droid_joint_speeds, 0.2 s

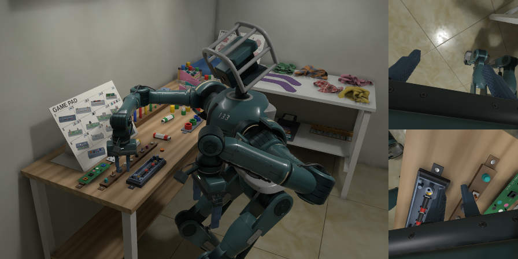R joints 89 25 -87 92 -90 93 -15, 477 -79 74, -1 -1 -100, 99 -16 -1, 28. L joints 149 80 -123 105 -74 112 -155, 352 432 237, 0 0 -100, 0 -100 0, 110. Torso joints 255. Base. Camera 680 1098 838, -35 -82 -44, -93 37 5

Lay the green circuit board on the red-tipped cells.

[-0.01, 0.04, -0.01, -0.68, -0.04, -0.02, -1.87, 0.75, 0.00, 0.00, 0.00, 0.00, 0.00, 0.00, 0.00, 0.00, 0.000, 0.000, 0.000, 0.00]
